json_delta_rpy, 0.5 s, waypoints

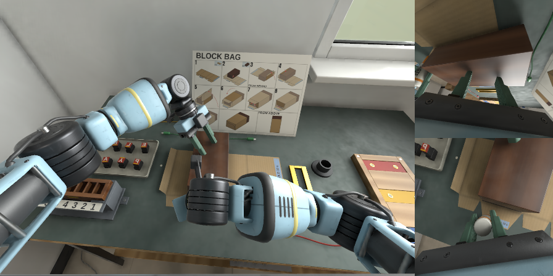R 384 37 64, 38 18 -91, 41 -91 -1, 27. L 563 -1 84, -34 -47 -82, 81 -59 0, 50. Base. Head 0 49. Camera 175 0 563, 66 0 -75, 0 -100 0

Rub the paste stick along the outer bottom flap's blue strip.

{"right": {"position": {"x": -1.2, "y": -21.0, "z": -1.0}, "rotation": {"roll": 0.1, "pitch": -0.1, "yaw": 4.4}, "grip": 0.00}, "left": {"position": {"x": -0.4, "y": 0.4, "z": -5.8}, "rotation": {"roll": 0.5, "pitch": 0.3, "yaw": -0.1}}}
